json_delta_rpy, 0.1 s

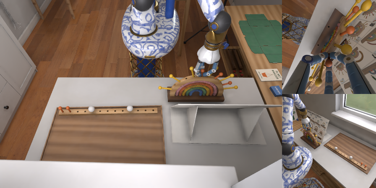R 403 280 196, 2 -1 -100, 100 5 2, 8, tips 0 -11 146, 9 5 147, -13 7 146. Base. Camera 992 50 836, -59 -6 -81, -4 100 -4

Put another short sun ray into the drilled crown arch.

{"arm": {"grip": 0.18, "thumb": {"thumb_x": 0.0, "thumb_y": -5.8, "thumb_z": 0.0}, "index": {"index_x": 5.4, "index_y": 3.2, "index_z": 0.0}, "middle": {"middle_x": -5.5, "middle_y": 2.3, "middle_z": 0.0}}}
